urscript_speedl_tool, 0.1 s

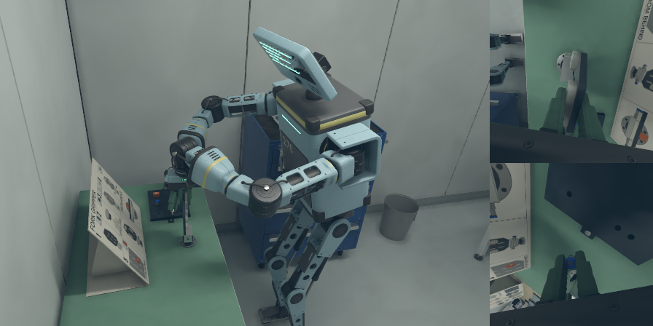R -228 942 1228, -15 78 -60, 51 58 63, 13. L -161 818 1106, 0 100 0, -99 0 -14, 16. Camera 1008, 3 51 86, 100 -6 0

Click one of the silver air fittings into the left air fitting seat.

speedl(in_tool([-0.080, 0.041, 0.021, 0.24, -0.74, 1.31]), a=5) # right
rq_move(255) # right
speedl(in_tool([0.000, 0.000, 0.000, 0.00, 0.00, 0.00]), a=5) # left
rq_move(255) # left
